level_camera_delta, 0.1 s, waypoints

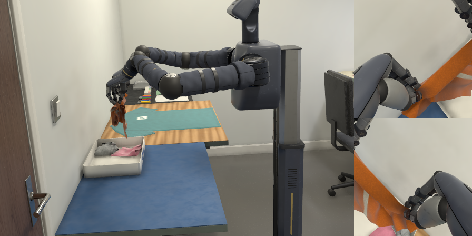R -294 409 2014, -10 99 -3, -96 -10 -27, 1, tips 15 33 125, 21 49 125, 4 51 125, -13 47 121, -27 49 109. L -290 408 1846, -10 99 3, 97 10 -24, 1, tips 15 -34 125, 20 -50 126, 3 -49 125, -13 -47 122, -28 -49 109. Base. Camera 748, -1 26 97, 100 6 0

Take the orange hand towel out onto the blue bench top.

R512499479500500500499t502521493i499490496m500494497r500500500l500500500 L511499479500501500499t502480493i500513495m501504498r500500500l500500500 B500500500
